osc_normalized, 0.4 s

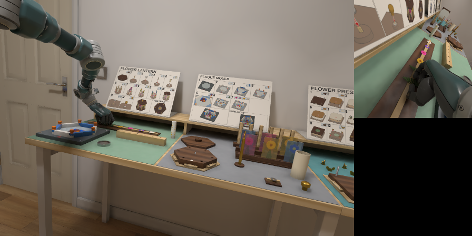R 648 -99 9, 22 2 -98, 10 -99 0, 9, tips 17 30 106, 18 64 108, 6 44 69, -10 40 61, -21 39 56. Base. Camera -367 -767 334, 95 23 -20, 26 -96 10

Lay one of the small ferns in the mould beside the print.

[-0.015, 0.006, 0.284, 0.014, 0.001, 0.002, 0.88, 0.000, 0.000, 0.000, 0.000, 0.000, 0.000, 0.000, 0.000, 0.000, 0.001, 0.004, -0.009, 0.000, 0.000, 0.000, 0.000, 0.000, 0.000]
